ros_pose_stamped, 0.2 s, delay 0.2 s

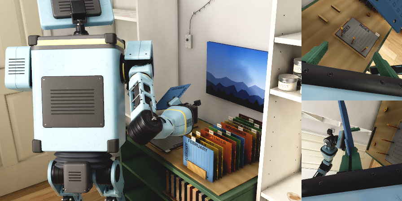R 174 -365 244, 90 42 -14, 10 -50 -86, 3. L 355 -246 176, -30 -65 -70, -91 41 1, 110. Base. Camera -1315 -407 817, 94 8 -34, 8 -100 -4
right_pose: {position: {x: 0.1737, y: -0.3645, z: 0.2443}, orientation: {x: -0.719, y: 0.230, z: -0.482, w: 0.444}}
right_gripper: {position: 0.0032}
left_pose: {position: {x: 0.3554, y: -0.2457, z: 0.1763}, orientation: {x: 0.502, y: -0.773, z: 0.208, w: 0.328}}
left_gripper: {position: 0.1100}
base: {forward: 0.0000, left: 0.0000, turn_left: 0.000}

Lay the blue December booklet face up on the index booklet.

right_pose: {position: {x: 0.1549, y: -0.3282, z: 0.1674}, orientation: {x: -0.635, y: 0.395, z: -0.454, w: 0.485}}
right_gripper: {position: 0.0002}
left_pose: {position: {x: 0.3557, y: -0.2458, z: 0.1767}, orientation: {x: 0.502, y: -0.773, z: 0.208, w: 0.327}}
base: {forward: -0.0001, left: 0.0000, turn_left: 0.000}
